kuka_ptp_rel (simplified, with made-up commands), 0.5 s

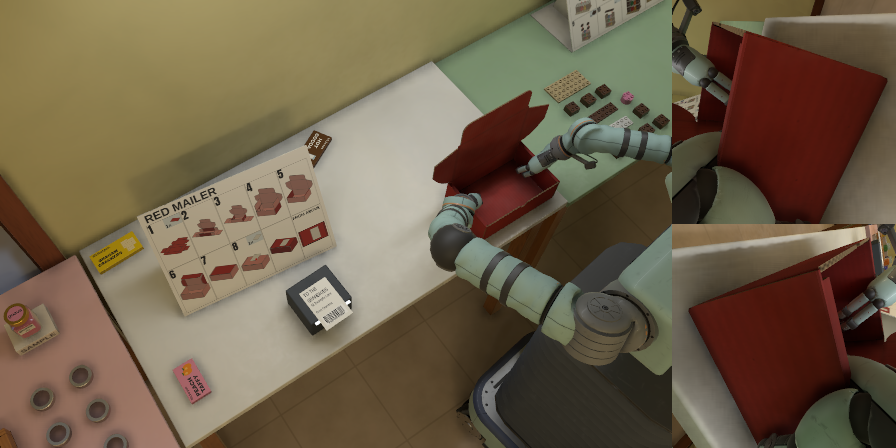R joints 22 43 -33 96 70 -57 -45, 484 -219 801, 44 -18 -88, 18 98 -11, 8, tips 11 30 105, 18 50 103, 3 50 102. L joints 82 28 -116 75 14 0 38, 519 7 801, 47 -4 -88, 13 99 2, 11, tips 12 -23 104, 17 -45 103, 3 -49 103. Torso joints 298. Base. Camera 5 856 2404, 38 -31 -87, -65 -76 -1

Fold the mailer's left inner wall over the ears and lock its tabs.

R: PTP_REL {A1 0.90, A2 2.67, A3 0.79, A4 5.67, A5 1.06, A6 -4.08, A7 5.80}
R: GRIP(29.6)
R: SET_thumb({thumb_x 1.8, thumb_y -15.4, thumb_z -0.6})
R: SET_index({index_x 0.1, index_y 11.1, index_z 2.4})
R: SET_middle({middle_x 0.0, middle_y 9.5, middle_z 2.2})
L: PTP_REL {A1 5.48, A2 3.43, A3 -1.27, A4 7.45, A5 2.40, A6 -2.44, A7 2.21}
L: GRIP(26.5)
L: SET_thumb({thumb_x 0.8, thumb_y 9.0, thumb_z 0.3})
L: SET_index({index_x 0.0, index_y -11.9, index_z 1.7})
L: SET_middle({middle_x 0.0, middle_y -9.3, middle_z 1.1})
